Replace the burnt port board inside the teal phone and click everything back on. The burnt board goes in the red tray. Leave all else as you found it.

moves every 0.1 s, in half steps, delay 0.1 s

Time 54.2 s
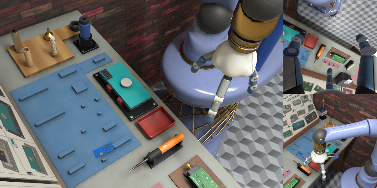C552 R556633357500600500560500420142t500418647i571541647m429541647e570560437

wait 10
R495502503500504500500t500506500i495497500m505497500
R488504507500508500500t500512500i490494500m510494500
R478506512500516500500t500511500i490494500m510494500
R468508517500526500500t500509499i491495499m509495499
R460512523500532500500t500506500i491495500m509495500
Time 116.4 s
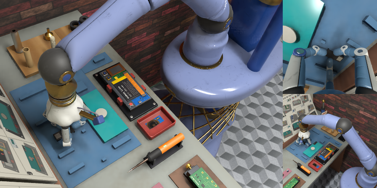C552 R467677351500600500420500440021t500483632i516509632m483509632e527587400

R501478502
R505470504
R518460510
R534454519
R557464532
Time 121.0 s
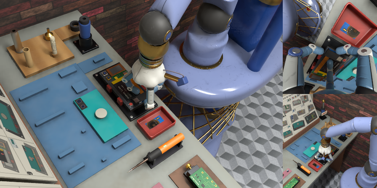C552 R518670379502600501421502439035t500474632i522513633m478513633e560562429

R497484497499500502500m500499500
R492492493496500505500
R484498489493500510500
R477498485489500516500
R476498482489500517500
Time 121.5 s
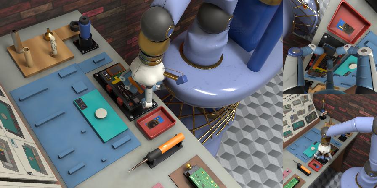C552 R515668377496600497421495439035t500474632i522513633m477513633e561562431

R479500485489500516500
R484502489490500512500
R492504493
R495506496
R498508499499500502500
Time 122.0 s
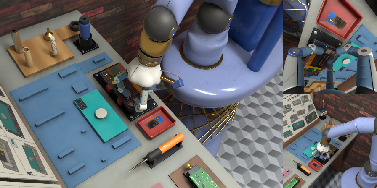C552 R511668373487599490422483440035t500474632i522513633m477513633e562561432

R500508500
R500510500
R500512500t500499502
R500514500
R498516499t500498504
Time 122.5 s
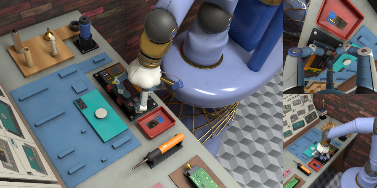C552 R511670374486598489422483440034t500476630i522513633m477513633e562561431

Rt500497505
R496516499t500496506
Rt500495506
R497508497t500495507
R497500497t500494507
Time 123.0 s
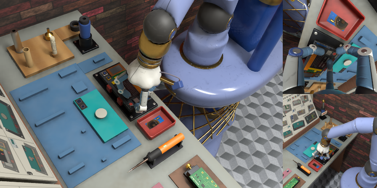C552 R511669374487599490422484440034t500476631i522513633m477513633e562562431

R498494499
R500492500
R500494500t500496503
R500496500t500497501
Rt500499500
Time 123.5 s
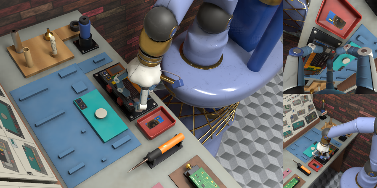C552 R510668373486598489422482440038t500471637i522513633m477513633e563561432

Rt500500498
Rt500503497
R500492500t500503497
R496486499t500500498i502502500m498502500
R487482494501500498500t500497499i503502500m497502500
R476482491503500497500
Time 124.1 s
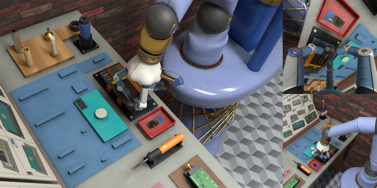C552 R510666373486598489422482440038t500473633i523514633m477514633e563561433

R463486485506500493500
R449492481507500490500
R437498475508500488500
R431500471508500488500
R439502473507500490500
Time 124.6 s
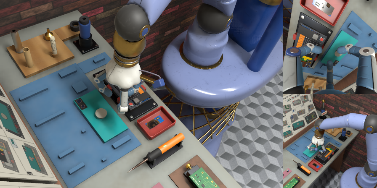C552 R497663368494600495421493439043t500470633i525515633m475515633e555564424

R449502481507500492500
R466502488
R480500492502502499500
hold
R498500499500500500500
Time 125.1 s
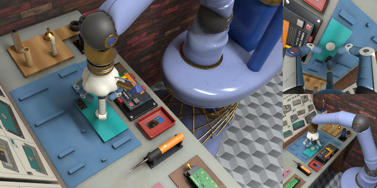C552 R487663364500600500420500440043t500470633i525515633m475515633e544570414

hold
R500500500
R500500500
R500506500
R500516500
R501528498500498500500
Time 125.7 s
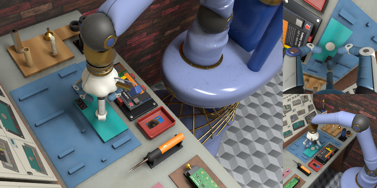C552 R487664364500600500420500440043t500470633i525515633m475515633e544570414

R501536498
R501534498
R500528500
R500520500
R500512500
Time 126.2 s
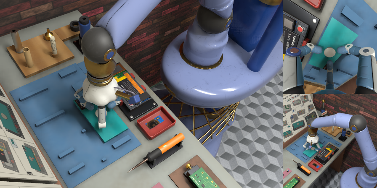C552 R487673364500600500421501439043t500470633i525515633m475515633e541573411

hold
R500502500
R500500500i497498500m503498500
Rt500506500i493495500m507496500
Rt500509500i489494500m511494500
Rt500512500i489494500m511494500
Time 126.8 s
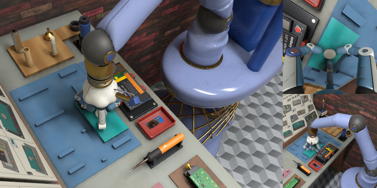C552 R488674364500600500421500439034t500473633i521512633m479512633e541573411

Rt500510500i498499500m505497500
Rt500498499i497499498m502499498
Rt500499497i494497495m506497495
Ri493496495
Ri495497496
